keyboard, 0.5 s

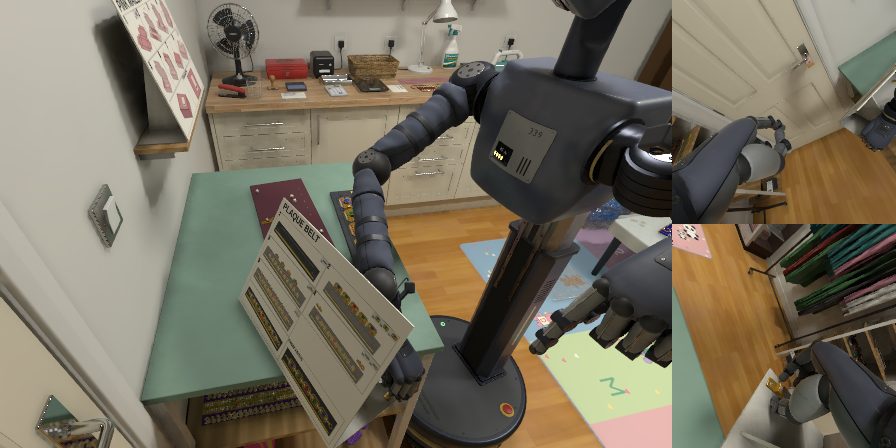R 137 700 346, -21 96 -20, 68 0 -73, 11, tips 15 28 124, 15 66 126, 6 44 75, -10 40 66, -21 39 60. L 275 305 206, 0 100 0, 93 0 37, 0, tips 33 -78 94, 28 -110 122, 5 -40 64, -10 -38 59, -22 -37 55. Base. Camera 718, 2 62 78, 100 -3 0

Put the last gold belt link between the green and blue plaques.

R> x9 thumb -1 6 0 index 0 -8 0
